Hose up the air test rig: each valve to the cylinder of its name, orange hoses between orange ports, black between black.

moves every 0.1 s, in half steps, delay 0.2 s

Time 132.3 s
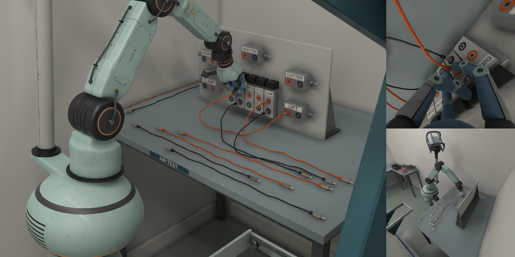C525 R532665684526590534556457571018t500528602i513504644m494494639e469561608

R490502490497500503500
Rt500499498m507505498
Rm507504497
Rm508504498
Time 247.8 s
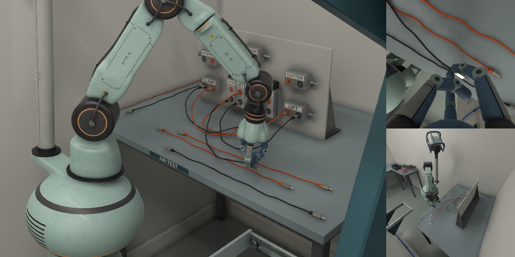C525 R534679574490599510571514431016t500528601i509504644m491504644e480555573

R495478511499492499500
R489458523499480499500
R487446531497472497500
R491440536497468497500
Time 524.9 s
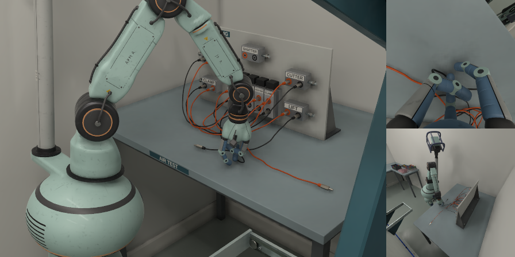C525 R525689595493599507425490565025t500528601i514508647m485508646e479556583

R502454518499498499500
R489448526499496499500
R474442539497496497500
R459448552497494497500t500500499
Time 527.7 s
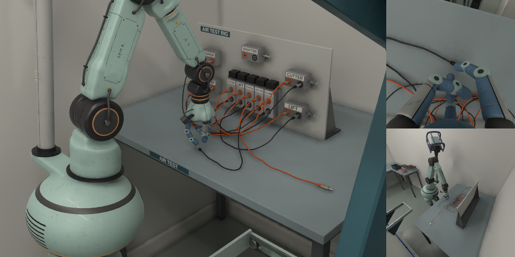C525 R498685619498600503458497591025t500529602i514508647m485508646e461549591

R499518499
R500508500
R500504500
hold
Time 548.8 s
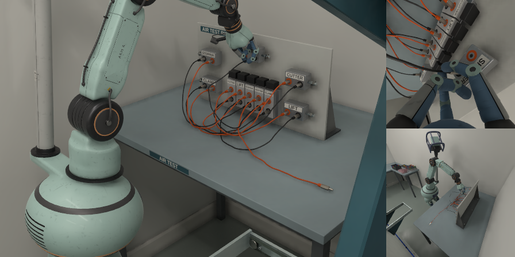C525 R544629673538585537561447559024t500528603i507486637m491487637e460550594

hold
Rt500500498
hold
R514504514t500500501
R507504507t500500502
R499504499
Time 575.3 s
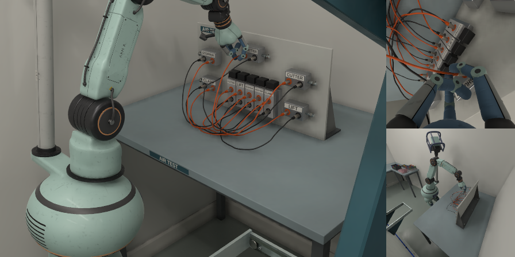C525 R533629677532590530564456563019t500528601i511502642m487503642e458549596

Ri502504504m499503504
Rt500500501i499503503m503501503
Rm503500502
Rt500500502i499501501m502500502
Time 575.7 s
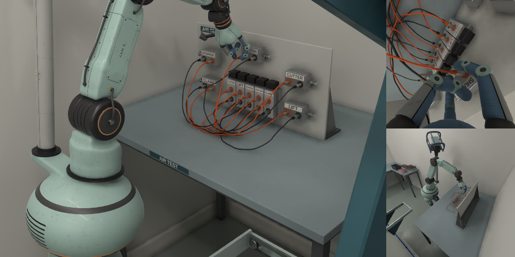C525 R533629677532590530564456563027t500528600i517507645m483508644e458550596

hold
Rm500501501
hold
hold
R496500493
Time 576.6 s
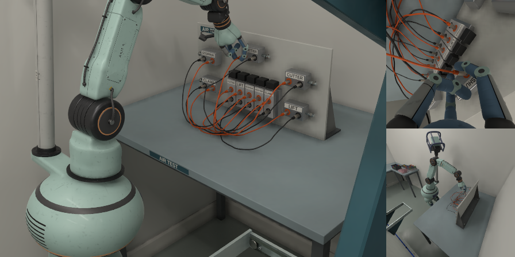C525 R532630675532590530564456563026t500528602i515508646m485509647e457549594

Ri497499500m503498500
Ri493497497m507496497
hold
Ri493496496m507496496
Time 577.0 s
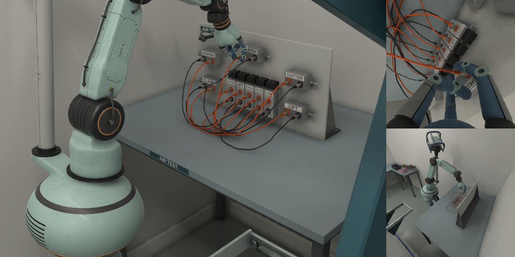C525 R532630675532590530564456563024t500528602i514508646m486508647e457549594

Ri493496496m507496496
hold
Ri494497496m507497496
Rt500500499i493497496m507497496
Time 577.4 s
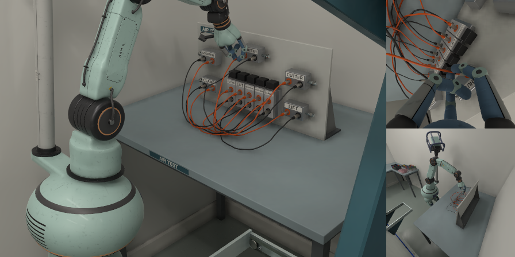C525 R532630676532590530564456563015t500528602i509504643m492504644e457549594

Rt500499499i493498496
Ri493497496m507497496
hold
Rt500500499i493498496
R500498500i488494494m511495494
R502498504t500501500
R504498510i487495493m511495494
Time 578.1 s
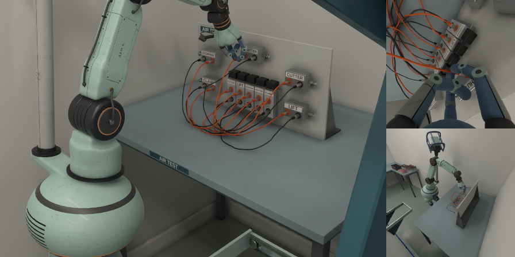C525 R532630676532590530564456563014t500527601i508504643m492503643e457549595

R507498510t500501501i485496490
R507498507t500501501i484499490m514498492
R509500508t500500501m518501490
R509500508t500499499i484501492m517502491
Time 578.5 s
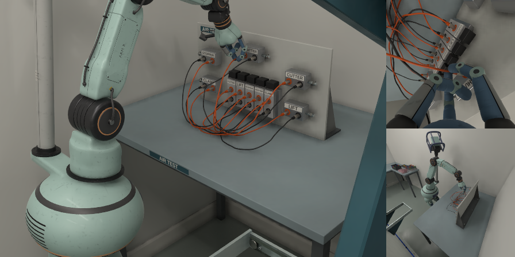C525 R533629677531590530565456563013t500528601i507498642m492498642e458550596

R507500507t500499498m517503492
Ri485503493m516504493
Ri485503494
hold
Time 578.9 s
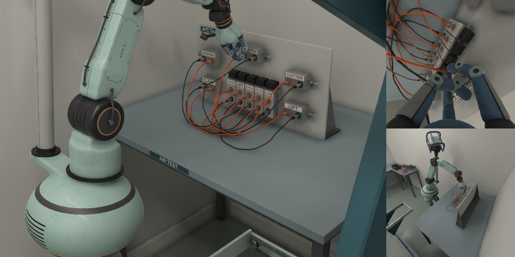C525 R533629677531590530565457563014t500528600i508496641m492496641e458550596

R507502507
R510502510
R514502514
R517502517
R520502519
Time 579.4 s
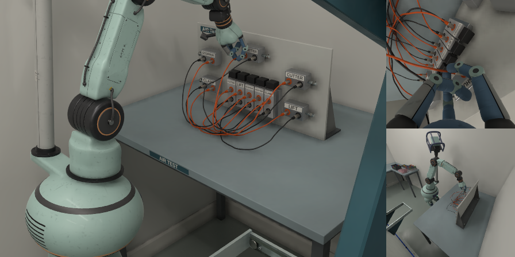C525 R534629678531590530565457563015t500528600i507495640m492495640e459551597

R522502521
R523502522t500500499
R520502519
hold
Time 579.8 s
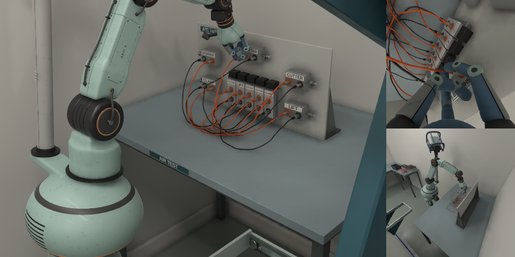C525 R536629680531590530565457563019t500528600i507490638m492490638e461552599

Rt500500501
hold
hold
R504502504
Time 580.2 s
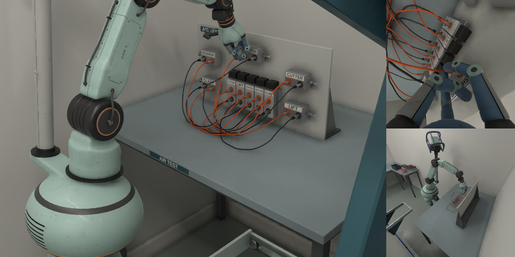C525 R536629680531590530565457563020t500528600i507489638m492489638e461552599

R496502496
R491504492
R491502492t500500499
R491502492i484503493m518504492
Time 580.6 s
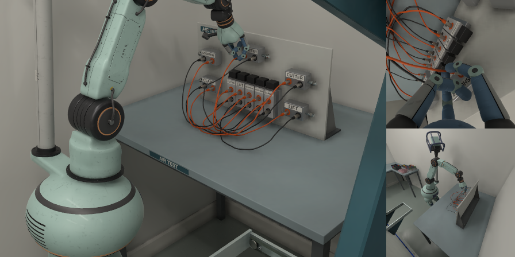C525 R534629679532590530564456563014t500527600i507496641m492495641e459551597

R494502492i483500491m519501490
Ri485499492m516501491
R497500497t500500501m516499491
hold
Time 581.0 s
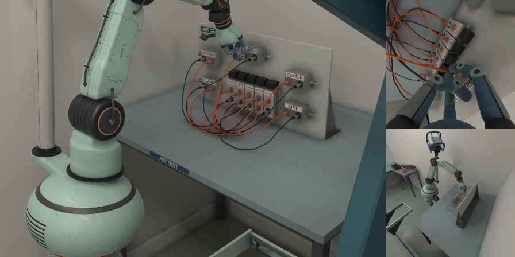C525 R533629677532590530564456563013t500528599i508501643m492501643e458550596

hold
Rt500501502i505505503m495506503
Ri507507504m493507504
Ri509508504
Rt500499498i508507503
Ri503502501
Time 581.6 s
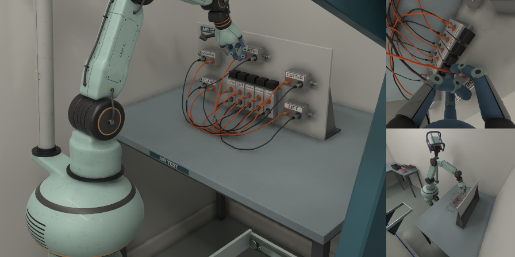C525 R533629677532590530564456563020t500528602i511506645m488506646e458549596

hold
Ri499499500
hold
Rt500500501i499499500
hold
Rt500501502
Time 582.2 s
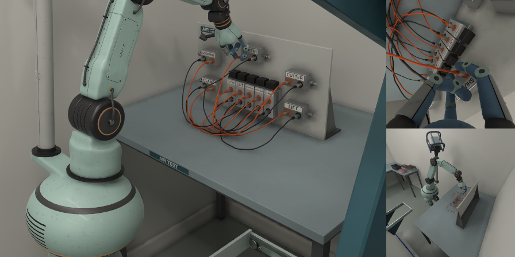C525 R533629677532590530564456563025t500528601i515509647m485508647e458550596

Rt500501502
R500498500
R496486496
R490474490
R480464481
R470456471497500503500
R458452460493500507500
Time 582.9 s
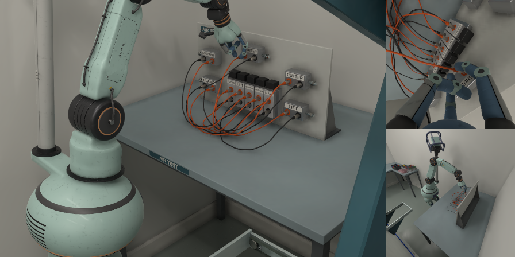C525 R531625676532590530564456563026t500528602i515509647m485508647e455547593

R449452452489500512500
R441456443486500514500
R433462436483500517500
R432472435483500517500
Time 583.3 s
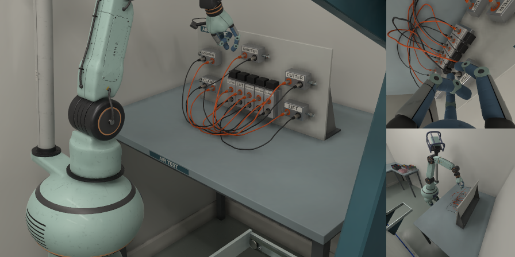C525 R521615666526593525567464565026t500528602i515509647m485508647e447543584

R435480438485502516500
R442488445488502513500
R449494452492500509500
R457496459
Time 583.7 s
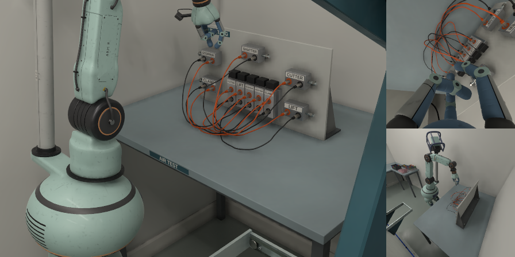C525 R507609652516598515570478568026t500528602i515509647m485508647e440540576

R467498468497500503500
R483500483
hold
hold
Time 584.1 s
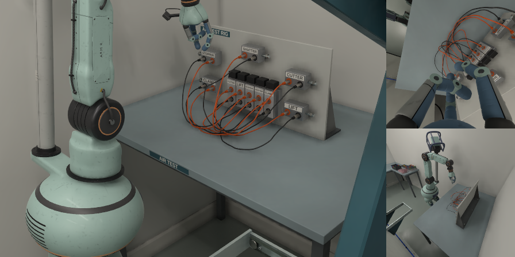C525 R498609643513598512571482568026t500528602i515509647m485508647e434539570

R500500500
Rt500488521i502501500m498501500
Rt500454541i512507500m488507500
Rt500434540i519511500m482510500
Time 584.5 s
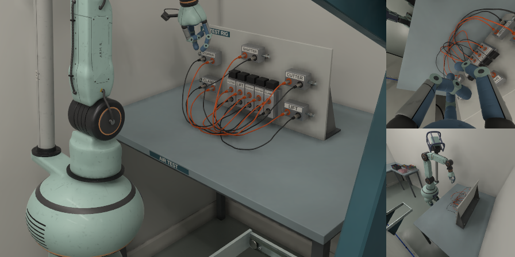C525 R498609643512599512571483568026t500528603i515509647m485508647e434539570

Rt500432524i525515501m470518500
Rt500453507i531518500m471517501
Rt500459502i537521499m464521499
Rt500466499i528516499m473515499
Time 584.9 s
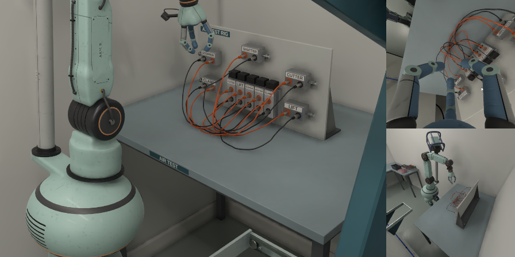C525 R498609643512599512571483568066t500459647i535521648m464521648e434539570

Rt500475499m483510499
Rt500489499i509505499m490505499
Rt500496499
hold
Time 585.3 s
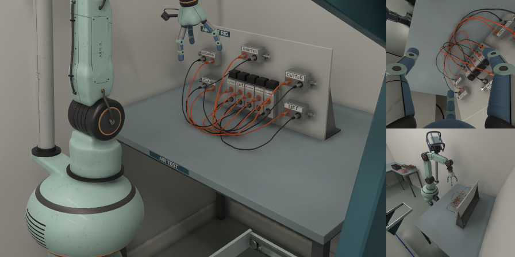C525 R498609643512599512571483568141t500420647i567539647m433539647e434539570

hold
hold
hold
hold
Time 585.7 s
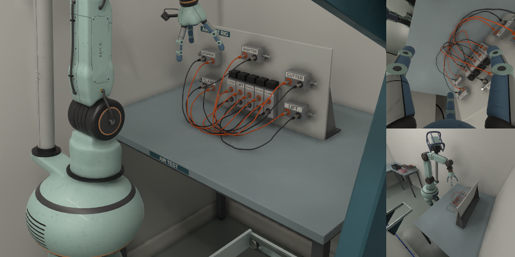C525 R498609643512599512571483568142t500418646i571541647m429541647e434539570

hold
hold
hold
hold
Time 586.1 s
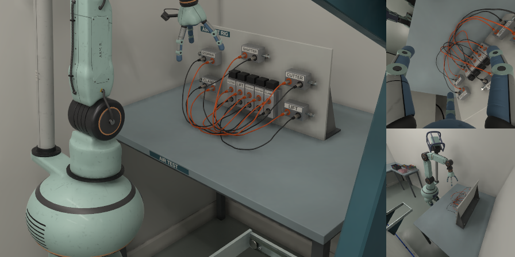C525 R498609643512599512571483568142t500418646i571541647m429541647e434539570

hold
hold
hold
hold
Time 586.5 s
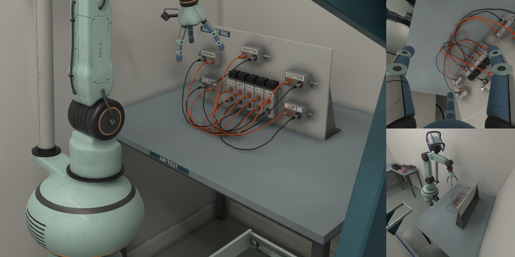C525 R498609643512599512571483568142t500418646i571541647m429541647e434539570

done
